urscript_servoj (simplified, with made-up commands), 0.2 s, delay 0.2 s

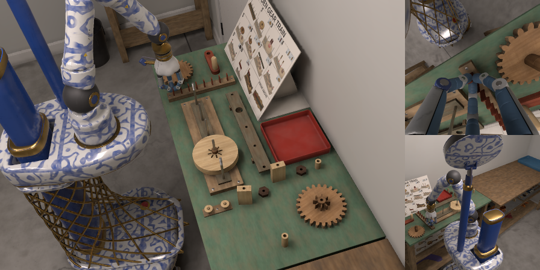R joints -57 20 -20 133 14 29 -14, 316 204 891, 1 0 -100, 77 64 0, 2, tips 0 -9 147, 7 4 147, -8 6 147. Torso joints 543. Base. Camera 488 -1097 2092, -5 66 -75, 99 -8 -13
servoj([-0.9991, 0.3438, -0.3564, 2.3274, 0.2399, 0.4978, -0.2486])
rq_move(251)
set_thumb([0.000, -0.009, 0.147])
set_index([0.007, 0.004, 0.147])
set_middle([-0.008, 0.006, 0.147])
set_torso([0.543])
set_base([0.000, 0.000, 0.0000])

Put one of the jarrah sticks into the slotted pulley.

servoj([-1.0091, 0.3010, -0.3778, 2.3321, 0.2098, 0.5325, -0.2334])
rq_move(255)
set_thumb([0.000, -0.007, 0.145])
set_index([0.006, 0.003, 0.146])
set_middle([-0.005, 0.003, 0.146])
